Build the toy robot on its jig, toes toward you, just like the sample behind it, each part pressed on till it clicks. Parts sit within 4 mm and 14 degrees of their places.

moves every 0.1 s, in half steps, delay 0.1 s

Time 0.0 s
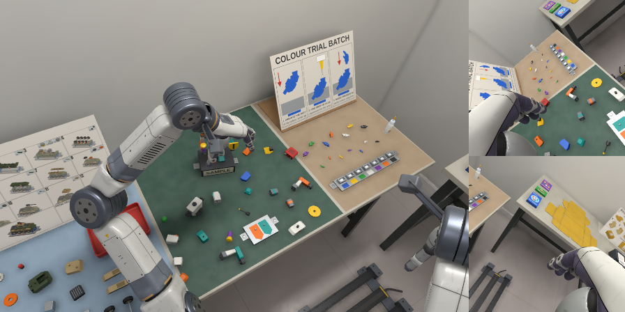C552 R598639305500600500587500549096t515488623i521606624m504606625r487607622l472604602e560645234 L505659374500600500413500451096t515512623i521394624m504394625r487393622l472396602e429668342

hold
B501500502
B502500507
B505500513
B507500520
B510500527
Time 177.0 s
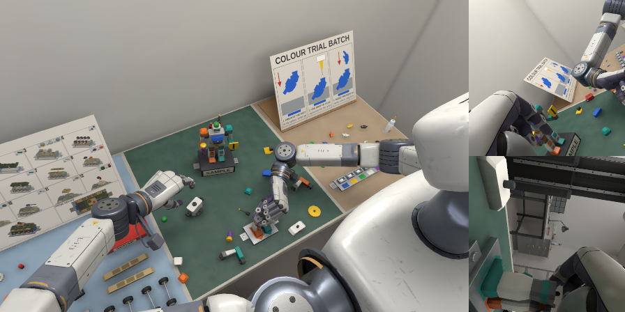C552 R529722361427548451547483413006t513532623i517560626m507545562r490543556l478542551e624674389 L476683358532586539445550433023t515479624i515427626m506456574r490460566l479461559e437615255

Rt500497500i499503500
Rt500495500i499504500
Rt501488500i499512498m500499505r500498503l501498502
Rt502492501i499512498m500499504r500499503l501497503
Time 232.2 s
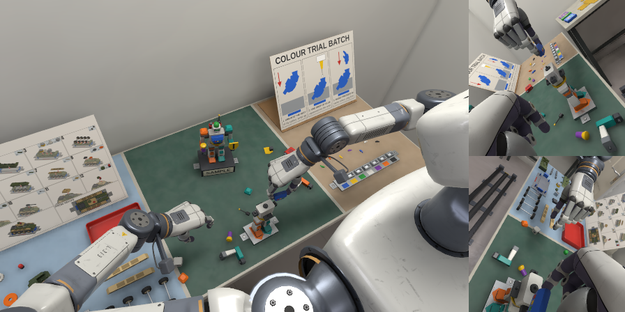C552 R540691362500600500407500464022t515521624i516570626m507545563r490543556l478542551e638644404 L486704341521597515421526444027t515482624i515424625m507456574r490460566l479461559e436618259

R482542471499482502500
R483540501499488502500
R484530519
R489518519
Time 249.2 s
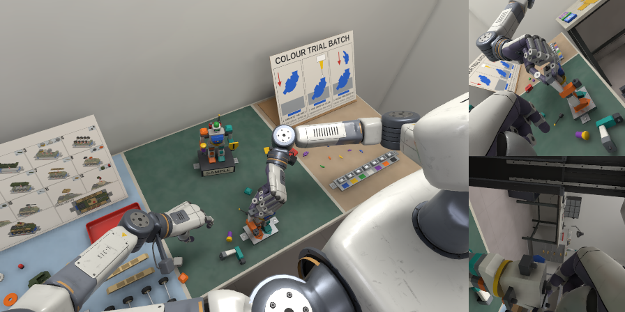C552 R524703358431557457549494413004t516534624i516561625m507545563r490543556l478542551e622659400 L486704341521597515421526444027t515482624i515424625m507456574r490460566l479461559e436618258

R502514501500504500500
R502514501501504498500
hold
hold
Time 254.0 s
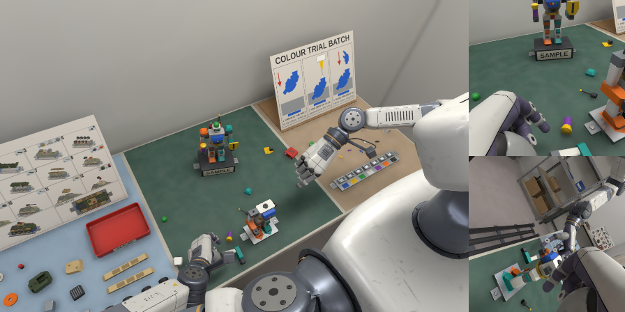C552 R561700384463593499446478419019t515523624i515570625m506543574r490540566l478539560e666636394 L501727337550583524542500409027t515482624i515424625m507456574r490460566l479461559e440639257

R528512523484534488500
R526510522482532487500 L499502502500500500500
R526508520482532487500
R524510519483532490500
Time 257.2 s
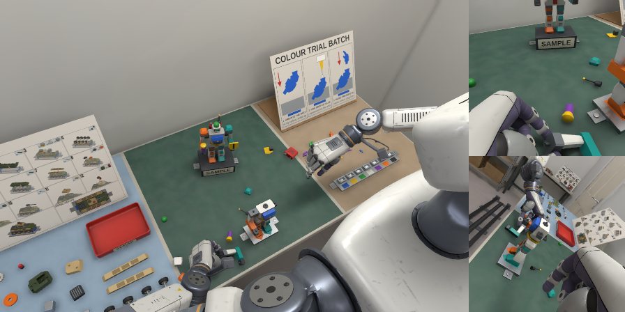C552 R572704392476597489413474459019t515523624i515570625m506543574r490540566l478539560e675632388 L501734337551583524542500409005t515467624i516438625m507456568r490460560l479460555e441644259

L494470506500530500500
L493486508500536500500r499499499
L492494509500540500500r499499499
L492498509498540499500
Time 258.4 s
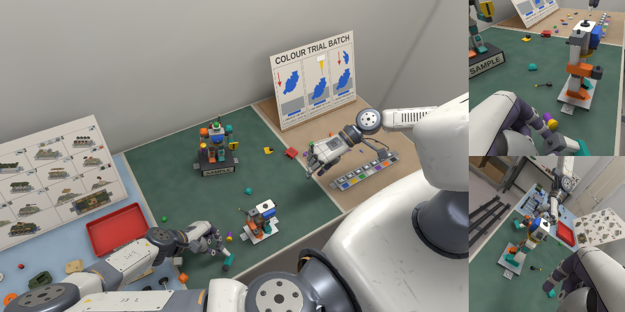C552 R573704392476597489413474459019t515523624i515570625m506543574r490540566l478539560e675632388 L497729341553583481466500406005t515467624i516438625m507456565r490458558l478459553e438635273

L495508509500538500500
L494510510500538500500
L495512509500538500500
L498518508499536502500
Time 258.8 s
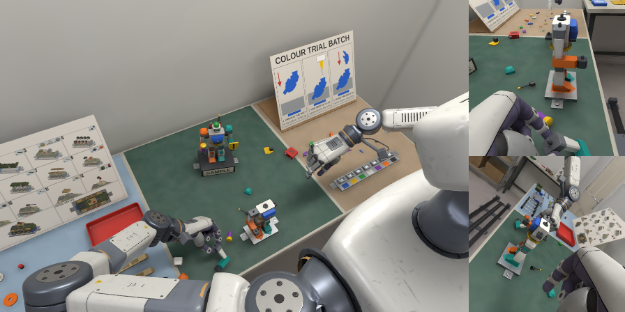C552 R573704392476597489413474459019t515523624i515570625m506543574r490540566l478539560e675632388 L496731342545583467440500420005t515467624i516438625m507456565r490458558l478459553e439638283

L499528506499530502500
L501532503500520500500t502495499i500506498
L500528500
L500520500500502500500
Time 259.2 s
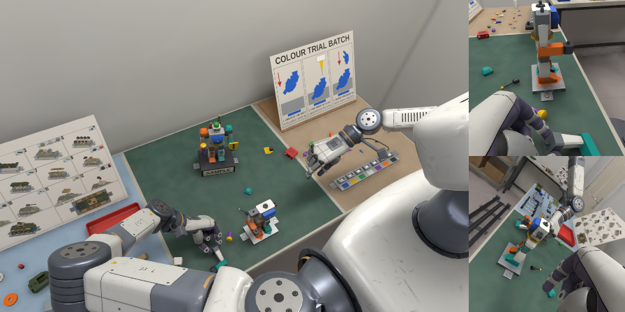C552 R573704392476597489413474459019t515523624i515570625m506543574r490540566l478539560e675632388 L495736343536583458424500435005t516467624i516438625m507456565r490458558l478459553e442642292

hold
hold
Lt500494499
hold
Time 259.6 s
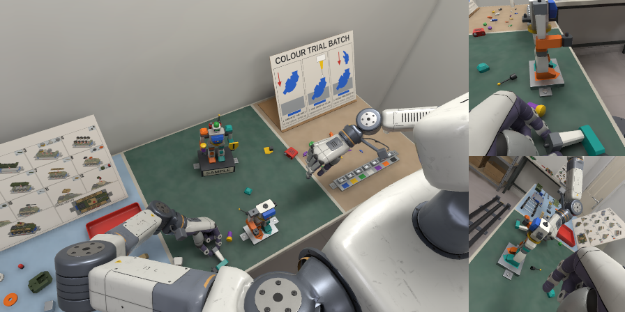C552 R573704392476597489413474459019t515523624i515570625m506543574r490540566l478539560e675632388 L495738343536583457424500435005t517468624i515439625m507456565r490458558l478459553e443644293

Lt500497499i500502499
Lt500500499i500501500
Lt500502500i500498500
Lt500504500i500496500
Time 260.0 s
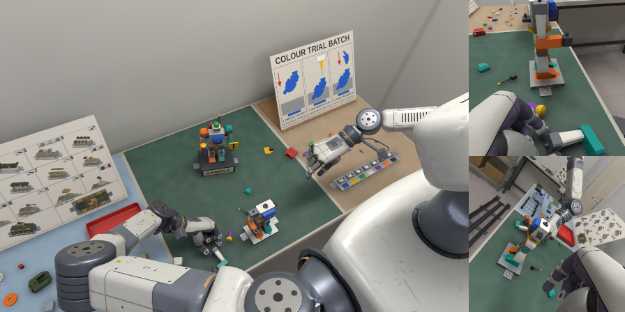C552 R573704392476597489413474459019t515523624i515570625m506543574r490540566l478539560e675632388 L495738343536583457424500435007t517468624i515438625m507456565r490458558l478459553e443644293

Lt500509500i500490500m500500502r500500502l500500501
Lt499511500m500501505r500502503l500500503
Lt498510500i499493501m499500506r500502504l501502505
Lt498505500i499495501m499500506r500502504
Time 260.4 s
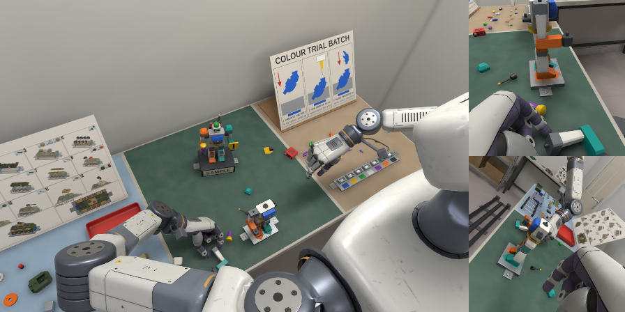C552 R573704392476597489413474459019t515523624i515570625m506543574r490540566l478539560e675632388 L495738343536583457424500435019t517477624i515429625m507457568r490459560l478459555e443644293

Ll500500502
L500500500t498500500r500500502l500500502
Lm500500502r500500502
Lt499500500i500500499r500499502
Lt500494499i500506499m500500501
Lt500489498i501512498m500500497r500499498l500500498
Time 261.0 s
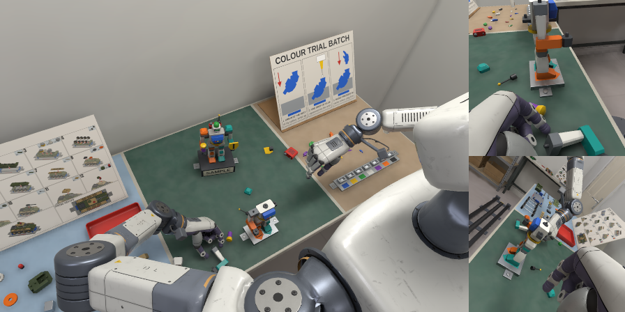C552 R573704392476597489413474459019t515523624i515570625m506543574r490540566l478539560e675632388 L495738343536583457424500435024t515481624i515426626m506457574r490460565l479460559e443644293

Lt501484497i502515497r500500497
R493498500t500496500i500505500 L499494502t500502501i500497501m500500501r500500501l500501501
R483498501501498498500 L498482503m500500502r500500502l500500502
R467496501501496498500 L493466508t500509502i499491502m500500502r500500502
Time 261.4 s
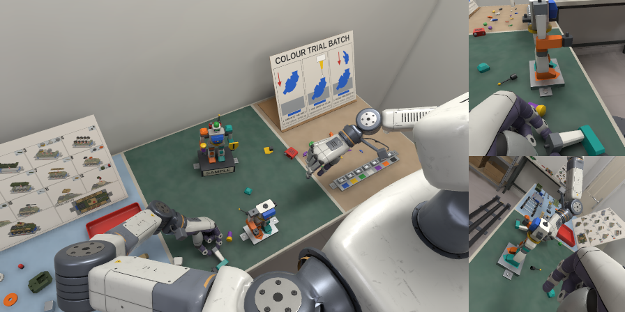C552 R572704392476597489413474459020t515522624i515571625m506543574r490540566l478539560e675632388 L495738343536583457424500435008t515470623i516437624m506457572r490460564l478461558e443644293

R450496498500494496500e457510533 L489450510503500499500t500504500i499497500r500500501l501500501
R432498490501494494500e440510543 L483436518510500499500t500501500
R418500482501492494500 L473426526517498499500
R408502471502492492500 L463418536527498497500
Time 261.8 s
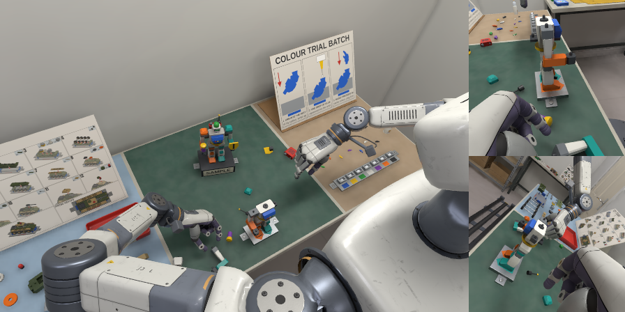C552 R562703391480597489414477455025t515519624i515575625m506543574r490540566l478539560e666634395 L493728346536584460424502435020t515478624i515429625m506457574r490460566l479461560e441638291

R401504463502490492500 L456416544533496496500
R400506457502490492500e394512542 L453418549535496495500
R402510454502492492500e388506536 L450422549537496496500
R405514448502492492500e387510526 L449424551537496496500
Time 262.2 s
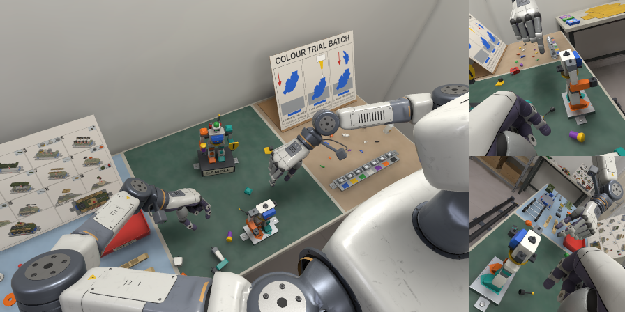C552 R542704384486598488416482449025t515519624i515575625m506543574r490540566l478539560e645638404 L484710355539590481426518436020t515478625i515428625m506457574r490460566l479461560e438631282

R408516443503490495500e386512516 L450428549536496498500
R410518440503490495500 L453432549536498498500
R414520437504492493500 L457442542532498498500
R419524433502492492500 L465452535529496498500
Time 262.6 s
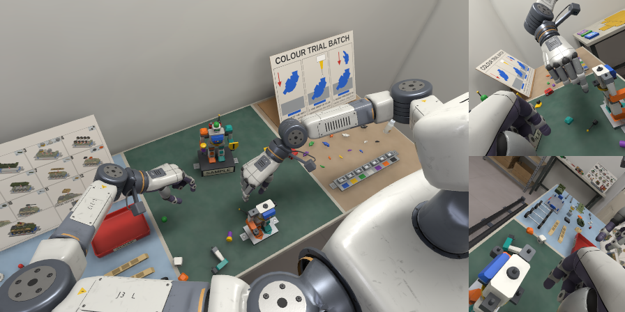C552 R522708372493599489419488443025t515519624i515575625m506543574r490540566l478539560e620640408 L473694367540591507428536441020t515478625i515428625m506457574r490460566l479461560e437629278

R421526430504490493500e390512482 L471460529526496499500
R426530428503490495500e394512475 L479470520519498500500
R433534425503492495500 L486478515514498499500
R447538432503494495500 L492488509512498500500
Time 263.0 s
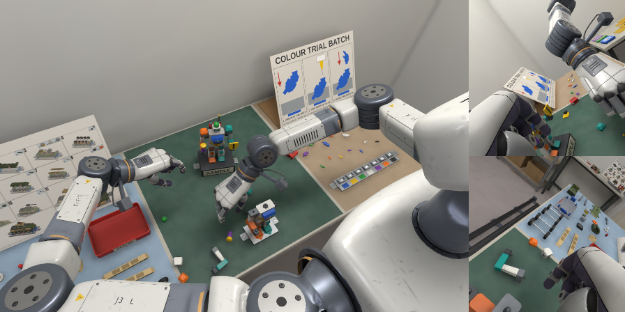C552 R505713357499600491423494437026t515519624i515575625m506543574r490540566l478539560e596643404 L467685374541588524429547448020t515478625i515428625m506457574r490460566l479461560e437630276

R459542439503492495500
R473542451502494497500 L500498500
R484542468501496498500
R496538484
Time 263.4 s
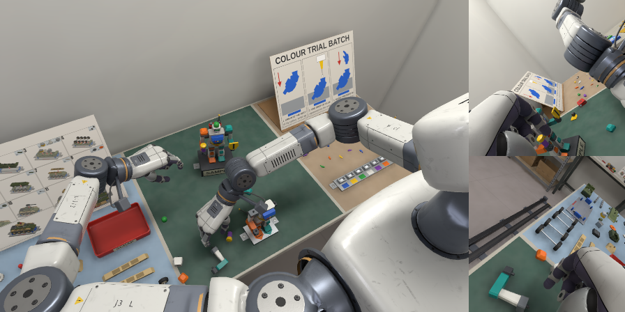C552 R496722344504600493426498433026t515519624i515575625m506543574r490540566l478539560e581649396 L466684375540587529429550450020t515478625i515428625m506457574r490460566l479461560e437630276

R499530495502500501500
R500518500
R500508500
hold
